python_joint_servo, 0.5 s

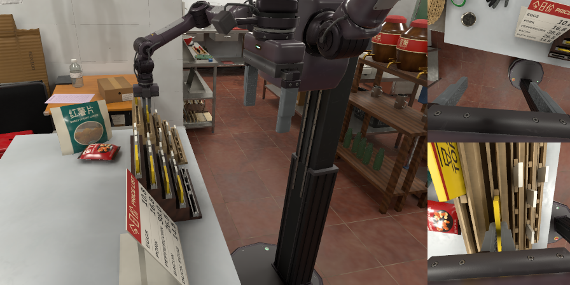R joints 87 65 -115 75 -63 6 17, 475 -479 199, 0 0 -100, -99 10 0, 7. L joints -3 138 0 101 -75 46 109, 405 452 547, 0 0 -100, 0 -100 0, 110. Torso joints 935. Base. Camera 664 895 743, -31 -83 -46, -94 34 3
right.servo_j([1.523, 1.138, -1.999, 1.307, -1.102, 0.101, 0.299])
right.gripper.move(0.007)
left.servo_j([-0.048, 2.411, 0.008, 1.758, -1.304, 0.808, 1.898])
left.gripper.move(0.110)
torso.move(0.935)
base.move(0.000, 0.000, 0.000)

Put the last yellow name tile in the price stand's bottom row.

right.servo_j([1.573, 1.171, -1.978, 1.349, -1.167, 0.089, 0.299])
right.gripper.move(0.000)
left.servo_j([-0.046, 2.410, 0.007, 1.759, -1.305, 0.808, 1.897])
